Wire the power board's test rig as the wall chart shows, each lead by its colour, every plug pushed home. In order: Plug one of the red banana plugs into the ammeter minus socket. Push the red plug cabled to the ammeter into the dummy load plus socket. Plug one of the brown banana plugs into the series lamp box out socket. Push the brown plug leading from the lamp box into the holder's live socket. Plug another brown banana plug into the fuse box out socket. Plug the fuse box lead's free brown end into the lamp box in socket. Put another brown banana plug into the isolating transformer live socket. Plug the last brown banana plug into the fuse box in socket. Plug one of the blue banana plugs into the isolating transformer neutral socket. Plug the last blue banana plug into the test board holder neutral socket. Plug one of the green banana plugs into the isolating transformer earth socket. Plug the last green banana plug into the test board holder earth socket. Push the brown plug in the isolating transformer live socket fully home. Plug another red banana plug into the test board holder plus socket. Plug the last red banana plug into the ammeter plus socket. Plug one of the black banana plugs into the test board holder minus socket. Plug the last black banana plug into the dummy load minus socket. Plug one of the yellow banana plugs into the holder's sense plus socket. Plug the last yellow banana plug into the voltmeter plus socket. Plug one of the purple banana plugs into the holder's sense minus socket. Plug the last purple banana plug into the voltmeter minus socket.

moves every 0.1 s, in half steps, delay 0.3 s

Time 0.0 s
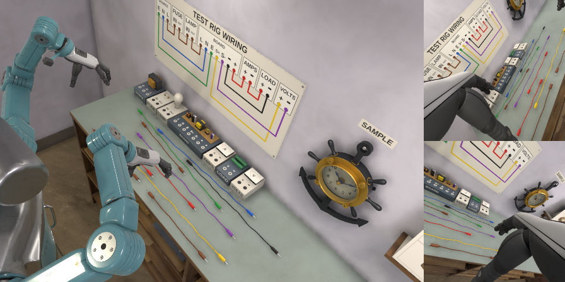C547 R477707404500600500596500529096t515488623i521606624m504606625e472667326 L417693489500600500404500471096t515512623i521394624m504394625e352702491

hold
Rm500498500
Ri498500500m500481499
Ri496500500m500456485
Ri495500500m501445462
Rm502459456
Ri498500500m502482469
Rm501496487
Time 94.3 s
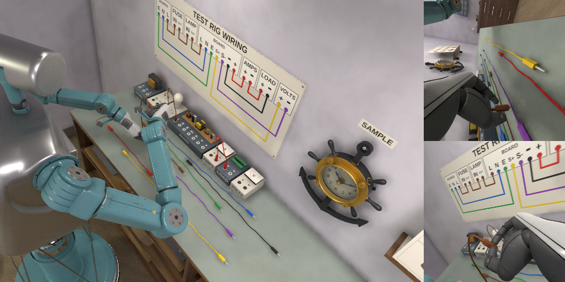C547 R470718490445550567575494566001t517535606i519556608m506545564e496723375 L461771501550581532435510575010t515470625i515435625m506457574e352735517

Lt500494500i501505500
Lt500496499
Lt501492497i502508497m500500498
Lt501487495i502513495m500500497
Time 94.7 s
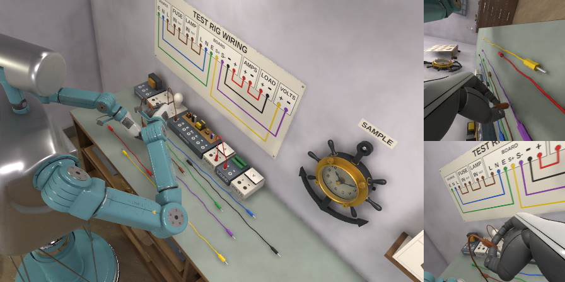C547 R470718490445550567575494566001t517535606i519556608m506545564e496723375 L461771500548582532435509575001t515464625i515440626m506457574e354735517

Lt501484494i502516494m500500497
Lm500500497
Lt502485495m500500497
Lm500500497
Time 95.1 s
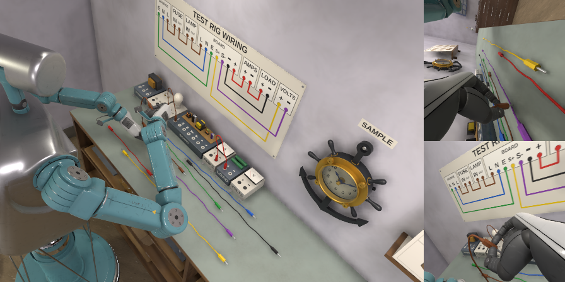C547 R470718490445550567575494566001t517535606i519556608m506545564e496723375 L461771500548582532435509575000t515463625i516441626m506456572e354735517

hold
Lm500500497
hold
R501504502500502500500 L501492504
R504510507500504500500 L502482511m500500497
R507518514500508502500 L501470523502500500500
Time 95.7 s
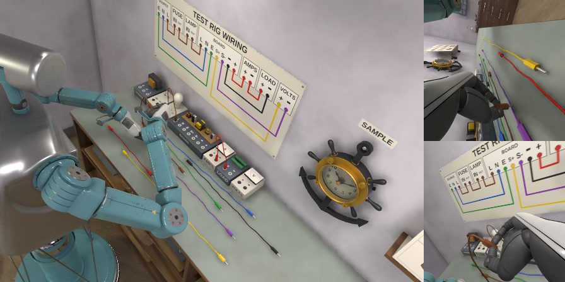C547 R470718490445550567575494566001t517535606i519556608m506545564e496723375 L461771501548582532435509575000t514462624i516442626m506456567e354735517

R508526518500510502500 L500462535501500502500
R509532523498512501500 L500458551501500502500m500499498
R512536526498514500500 L498462567503500503500
R510536527500514500500 L499470578503500503500
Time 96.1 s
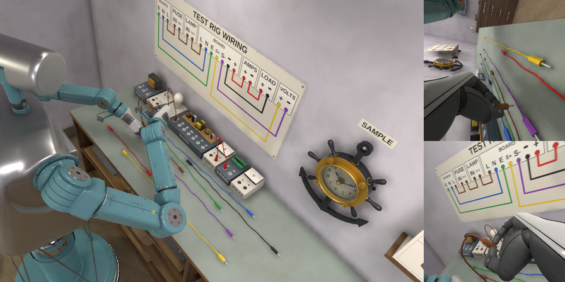C547 R471721492447550569578495563001t517535606i519556608m506545564e495725377 L461766504547582532435508575000t514462624i516442626m506456564e354733519

R512536528500514502500 L497476586503500505500
R512536528500514502500 L499478588
R512536528500516502500 L499478588503500503500
R510538525500516502500 L499480586503500503500
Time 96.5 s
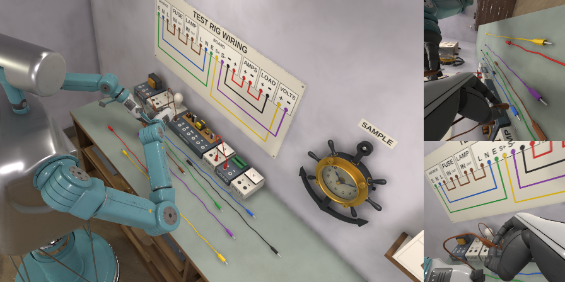C547 R474728497454550573583496555001t517535606i519556608m506545564e490730381 L461759519545582534435505575000t514462624i516442626m506455563e354726525

R512536526500514502500e476518521 L500480584503498503500
R512536528498514500500e478516523 L506486576
R512536528498514500500e473518524 L513494565501500502500
R510538527500516502500e470518523 L520504552
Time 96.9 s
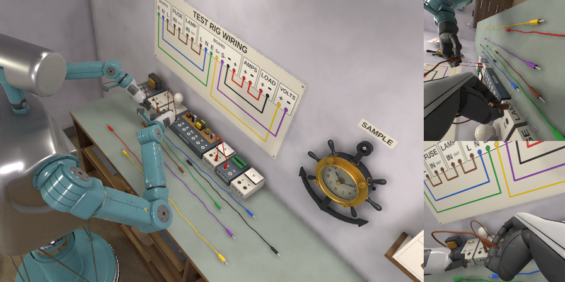C547 R476736503461549578589498546001t517535606i519556608m506545564e484736385 L460754537544583535434502575000t514462624i516442626m506455563e356720528

R512536526500516502500e470516523 L527512540502500500500
R510532525500514502500 L530516530
R509530523500512500500 L527516525
R506524516500508500500 L522512520
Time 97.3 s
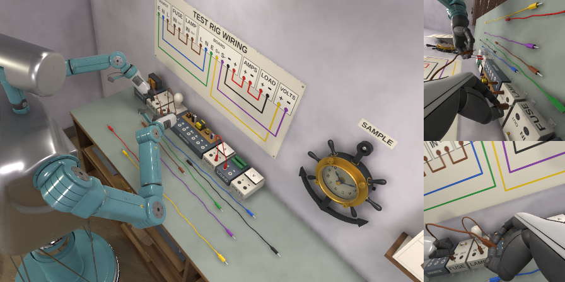C547 R479744509469550581593499536001t517535606i519556608m506545564e479739390 L463754550542583536434501576000t514462624i516442626m506455563e362717529

R504516509500506500500 L513508514
R503506505 L507504506
L501502502
hold
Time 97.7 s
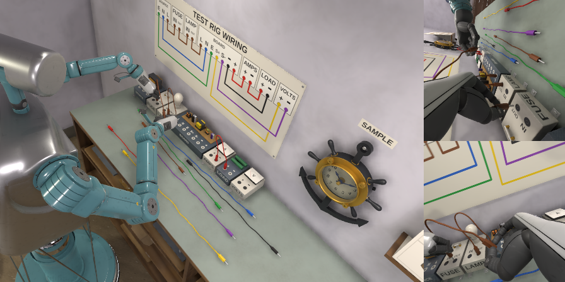C547 R481749513475550583596500529001t517535606i519556608m506545564e473742395 L469757555542583536434500575000t514462624i516442626m506455563e370716528

hold
L500504502498500500500
L497508503496500499500
L497510503
L498510501498500500500
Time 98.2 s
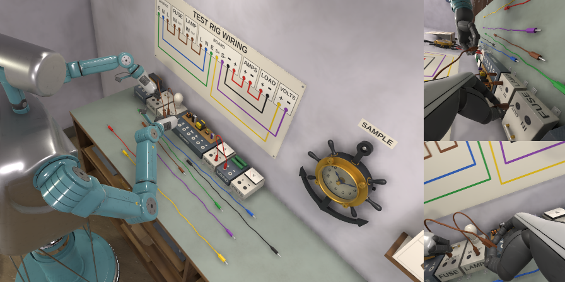C547 R482750514476550583596500528001t517535606i519556608m506545564e472742396 L469757556542583537434500575000t514462624i516442626m506455563e372716527

L500510500
L500510500
L500508500
L500506500
